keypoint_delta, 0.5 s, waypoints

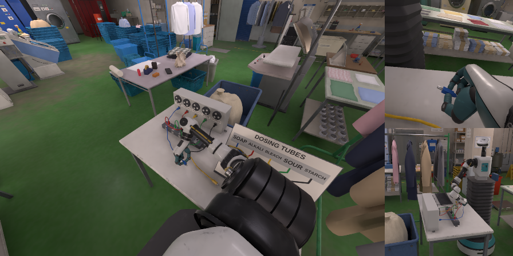R -42 650 378, 21 89 -41, -82 -7 -57, 2, tips 18 34 106, 18 57 108, 7 44 64, -10 41 57, -21 41 52. Base. Head -49 44. Camera 1515, 0 70 72, 100 0 0

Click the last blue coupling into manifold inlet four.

R518505501498503507506505511t501510494i502490494m500501499r499501499l500500499 B500500500
